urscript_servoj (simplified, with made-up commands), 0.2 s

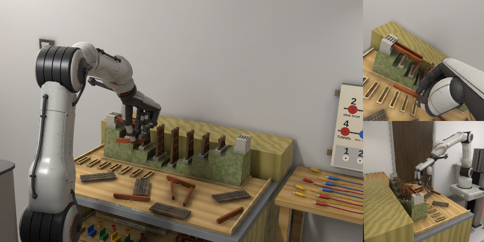R joints -17 8 99 -33 45 25, 671 161 1016, 2 2 -100, 99 -11 1, 3, tips 22 53 176, 34 77 178, 8 77 177, -14 61 79, -31 59 72. Torso joints 428. Base. Camera -714 -717 1597, 85 43 -30, 46 -89 3
servoj([-0.3034, 0.1454, 1.7342, -0.5774, 0.7797, 0.4450])
rq_move(250)
set_thumb([0.022, 0.053, 0.176])
set_index([0.034, 0.077, 0.178])
set_middle([0.008, 0.077, 0.177])
set_ring([-0.014, 0.061, 0.079])
set_little([-0.031, 0.059, 0.072])
set_torso([0.428])
set_base([0.000, 0.000, 0.0000])

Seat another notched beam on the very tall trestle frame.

servoj([-0.2360, 0.2170, 1.5958, -0.4904, 0.8052, 0.2884])
rq_move(255)
set_thumb([0.023, 0.071, 0.170])
set_index([0.032, 0.069, 0.175])
set_middle([0.008, 0.069, 0.174])
set_little([-0.030, 0.059, 0.073])
